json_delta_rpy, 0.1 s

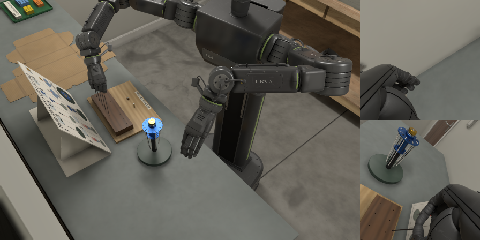R 453 -342 178, 0 1 -100, 56 83 0, 0, tips 14 33 91, 16 43 92, 5 37 53, -8 34 49, -18 33 44. L 546 158 347, 0 0 -100, -100 0 0, 81, tips 13 10 103, 18 -89 104, 3 -90 105, -11 -90 102, -24 -88 86. Base. Camera 1061 493 1155, -52 -39 -76, -60 80 0

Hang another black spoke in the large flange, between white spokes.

{"right": {"position": {"x": 0.3, "y": -0.1, "z": 20.8}}}
